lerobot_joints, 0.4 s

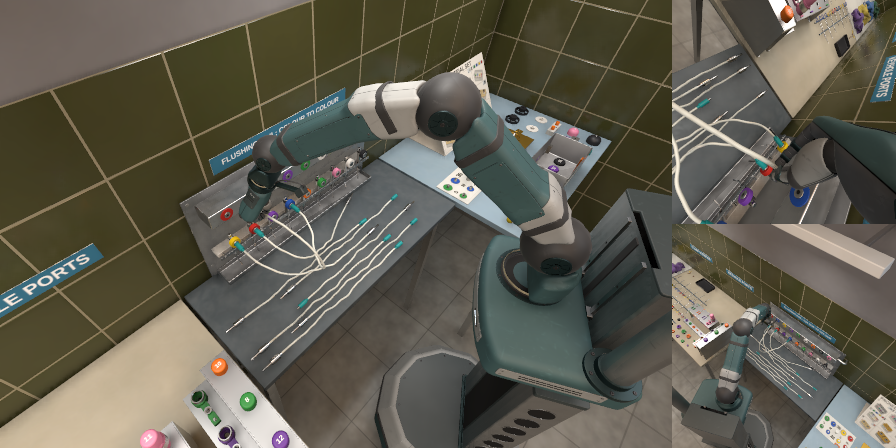R joints 2 41 83 34 -68, 687 -49 289, 7 -56 -83, 53 72 -45, 0, tips 13 40 125, 16 56 126, 7 45 63. Torso joints 790. Base. Camera 335 516 983, 18 -63 -75, -96 -28 1
{"j1.pos": 2.2, "j2.pos": 41.0, "j3.pos": 83.1, "j4.pos": 33.8, "j5.pos": -67.9, "grip.pos": 0, "thumb_x.pos": 12.6, "thumb_y.pos": 39.7, "thumb_z.pos": 124.8, "index_x.pos": 15.8, "index_y.pos": 56.4, "index_z.pos": 126.3, "middle_x.pos": 6.5, "middle_y.pos": 45.5, "middle_z.pos": 62.7, "t1.pos": 789.8, "forward.pos": 0.0, "left.pos": 0.0, "turn_left.pos": 0.0}

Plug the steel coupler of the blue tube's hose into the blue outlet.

{"j1.pos": 2.4, "j2.pos": 42.3, "j3.pos": 80.9, "j4.pos": 34.8, "j5.pos": -68.1, "grip.pos": 0, "thumb_x.pos": 15.6, "thumb_y.pos": 51.9, "thumb_z.pos": 120.7, "index_x.pos": 17.8, "index_y.pos": 42.6, "index_z.pos": 121.3, "middle_x.pos": 6.5, "middle_y.pos": 45.5, "middle_z.pos": 62.7, "t1.pos": 789.8, "forward.pos": 0.0, "left.pos": 0.0, "turn_left.pos": 0.0}
